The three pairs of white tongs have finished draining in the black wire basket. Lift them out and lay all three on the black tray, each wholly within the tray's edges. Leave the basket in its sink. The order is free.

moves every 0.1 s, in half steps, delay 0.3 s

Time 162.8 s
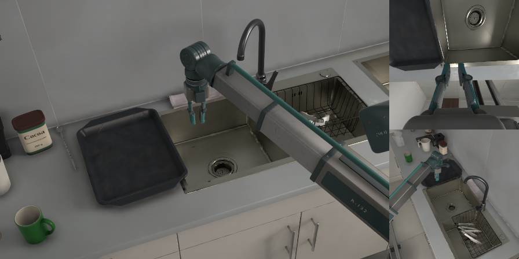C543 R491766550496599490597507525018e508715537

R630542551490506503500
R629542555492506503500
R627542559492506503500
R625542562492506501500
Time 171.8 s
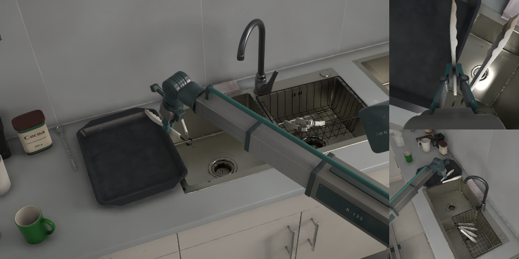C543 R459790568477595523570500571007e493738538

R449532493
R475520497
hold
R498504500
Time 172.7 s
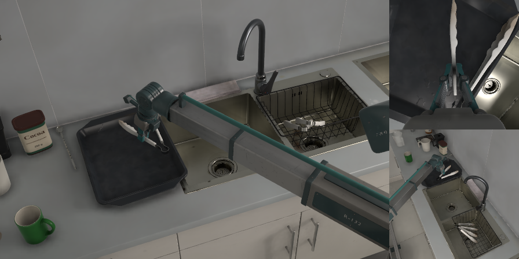C543 R439797565475594522565500576007e473745537

R495540495
R497540496
R500534498
R500528498
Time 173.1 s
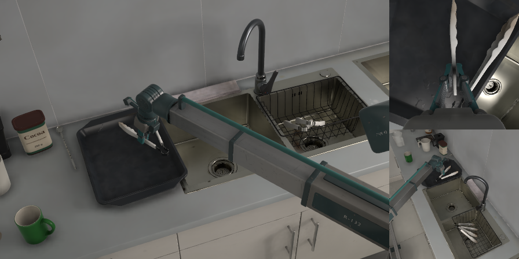C543 R439800565475594522565500576007e472747537

R500520500
R500512500
hold
hold
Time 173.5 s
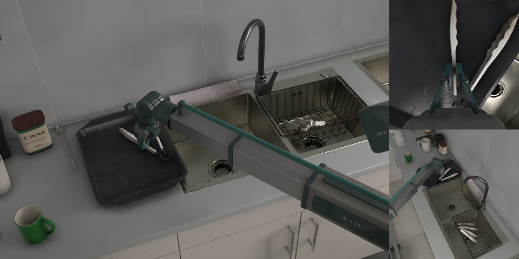C543 R438806564475594522565500576007e472753537

R500500500
hold
hold
hold
R500500500500500500511
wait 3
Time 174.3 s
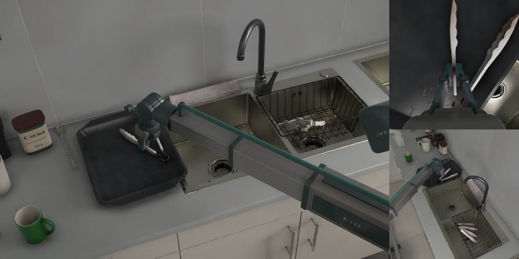C543 R438807564475594522565500576007e472753536

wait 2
R500496500
R502484498
R505466495
R511446494
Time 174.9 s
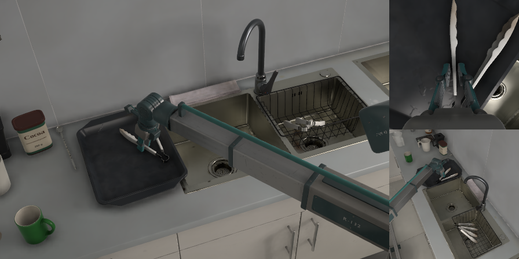C543 R438807564475594522565500576018e472753536

R524432495
R544432500
R571438504498504500500
R600454509494508499500
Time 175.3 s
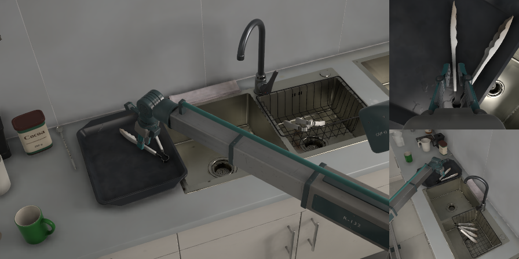C543 R439802564475594522565500576018e473749536

R622470510488514500500
R634486508486518498500
R642500507484520498500
R642506505481520496500
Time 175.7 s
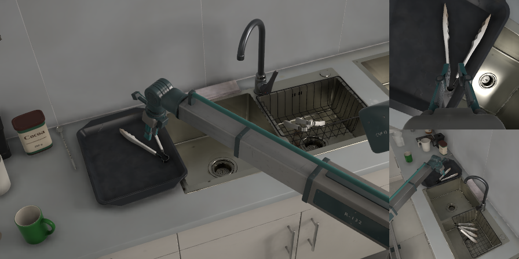C543 R449792564476595521566500575018e482740536

R644510505481522496500
R644510507481522496500
R643510509481522496500
R641510511481522496500
